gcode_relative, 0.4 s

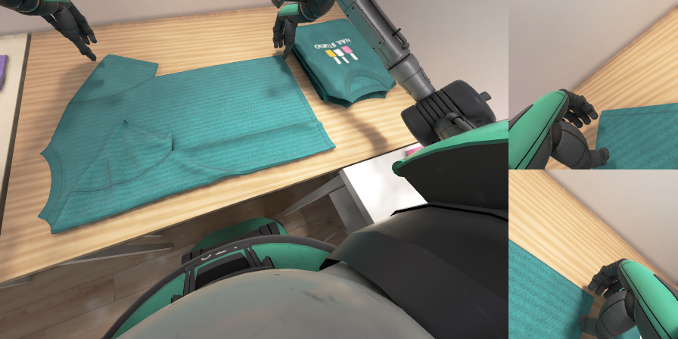R 635 -313 45, 1 1 -100, 100 1 1, 40, tips 15 20 124, 21 75 125, 4 74 125, -13 75 121, -27 77 109. L 713 197 77, 6 1 -100, -100 0 -6, 46, tips 15 -16 124, 21 -78 125, 4 -77 125, -12 -78 122, -27 -80 109. Base. Head -20 56. Camera 155 -24 388, 33 -19 -92, -33 -94 7

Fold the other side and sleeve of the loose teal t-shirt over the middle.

T1 G91 G1 X-1.2 Y0.2 Z-11.2 A0.0 B0.0 C0.5 S40.0
T2 G91 G1 X25.4 Y0.5 Z-19.6 A0.2 B1.1 C-0.1 S46.1
